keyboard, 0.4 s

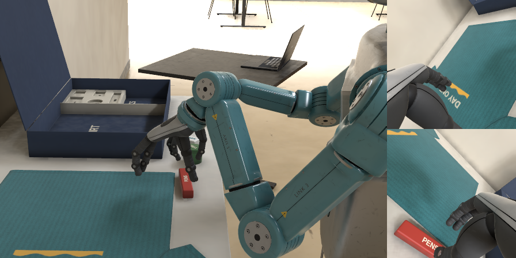R -4 590 1396, 0 100 0, -100 0 -2, 42, tips 15 20 124, 21 75 125, 4 79 125. L -48 472 1026, 0 100 0, 94 0 -33, 96, tips 15 12 123, 21 -106 124, 4 -106 125. Base. Camera 690, 1 34 94, 100 -2 0

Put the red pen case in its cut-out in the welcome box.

R> a6 f25 w5 q4 z8
